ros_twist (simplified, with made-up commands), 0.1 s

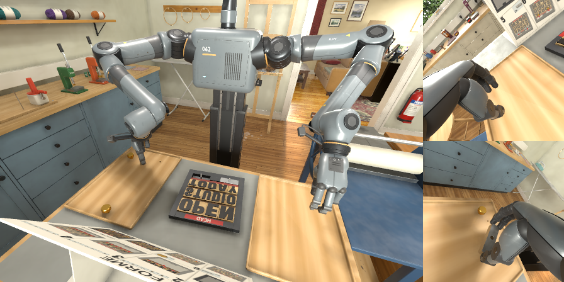R 454 -231 73, 0 0 -100, -76 -65 0, 63, tips 16 8 124, 27 87 125, 6 87 124, -13 40 60. L 513 388 114, 0 0 -100, -100 1 0, 39, tips 16 -18 124, 26 -74 125, 6 -74 125, -13 -40 66. Base. Camera 945 201 538, -80 -23 -55, -29 96 2

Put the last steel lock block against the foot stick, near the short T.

right_twist: {linear: {x: -0.007, y: 0.146, z: 0.006}, angular: {x: -0.01, y: -0.03, z: -1.40}}
right_gripper: {position: 0.048}
right_thumb: {thumb_x: 0.000, thumb_y: 0.000, thumb_z: 0.000}
right_index: {index_x: 0.000, index_y: 0.000, index_z: 0.000}
right_middle: {middle_x: 0.000, middle_y: 0.000, middle_z: 0.000}
right_ring: {ring_x: 0.000, ring_y: 0.000, ring_z: 0.000}
left_twist: {linear: {x: 0.000, y: 0.000, z: 0.000}, angular: {x: 0.00, y: 0.00, z: 0.00}}
left_gripper: {position: 0.039}
left_thumb: {thumb_x: 0.000, thumb_y: 0.000, thumb_z: 0.000}
left_index: {index_x: 0.000, index_y: 0.000, index_z: 0.000}
left_middle: {middle_x: 0.000, middle_y: 0.000, middle_z: 0.000}
left_ring: {ring_x: 0.000, ring_y: 0.000, ring_z: 0.000}
cmd_vel: {linear: {x: 0.000, y: 0.000}, angular: {z: 0.00}}
